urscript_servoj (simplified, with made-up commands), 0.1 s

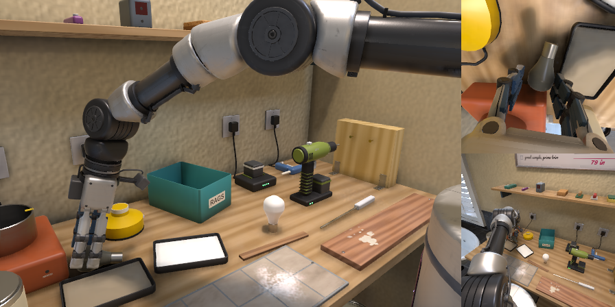R joints -32 77 44 14 47 -53, 607 412 46, 9 26 -96, -97 22 -3, 58. Torso joints 11. Camera 2 511 404, 77 -57 -29, -59 -81 0
servoj([-0.5577, 1.3406, 0.7656, 0.2365, 0.8288, -0.9329])
rq_move(132)
set_torso([0.011])

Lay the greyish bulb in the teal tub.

servoj([-0.5504, 1.3619, 0.7195, 0.2250, 0.8484, -0.8998])
